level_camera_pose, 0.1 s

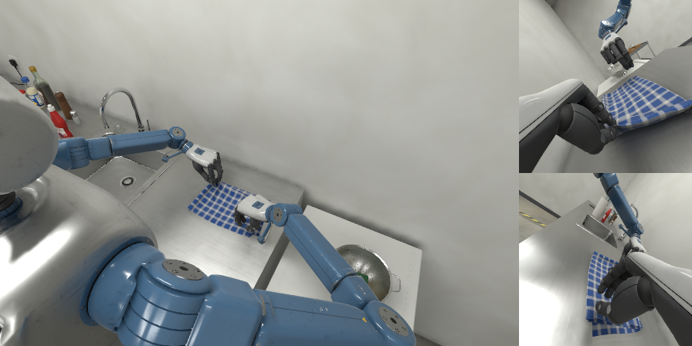R -24 1004 672, -16 98 15, -73 -22 65, 15, tips 21 48 176, 33 85 178, 9 85 178, -14 57 94, -30 55 85. L -179 1038 936, 38 90 -20, -81 43 40, 0, tips 25 -47 175, 34 -65 176, 4 -63 175, -14 -61 80, -31 -60 72. Camera 1149, 2 72 69, 100 -3 0
R494751418484598515427478565015t500500500i500500500m500500500r500500500l500500500 L455759484538590480419543540000t500500500i500500500m500500500r500500500l500500500

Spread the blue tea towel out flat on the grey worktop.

R494750417484598515427478565020t500496500i500504500m500504500l500500501 L456757484537591481419542541000t500472490i494512495m502509494l501501500
